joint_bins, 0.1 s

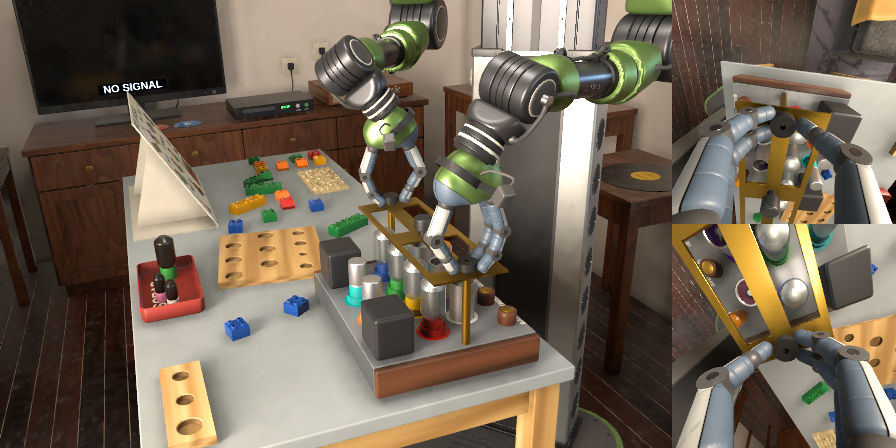R joints -4 -25 117 37 -108 70, 262 -144 179, 1 0 -100, 51 -86 0, 24, tips 0 -21 146, 12 20 147, -12 20 147. L joints -19 -6 102 15 -58 156, 459 66 180, 0 1 -100, 77 -63 -1, 22, tips 0 21 145, 12 -18 147, -12 -19 146. Torso joints 824. Base. Camera 1225 349 570, -78 -50 -38, -52 85 -6

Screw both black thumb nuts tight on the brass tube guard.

133 122 132 134 150 154 37 128 128 128 128 130 128 128 129 128 133 134 122 145 102 86 40 128 124 128 128 129 127 128 126 128 128 128 128 128
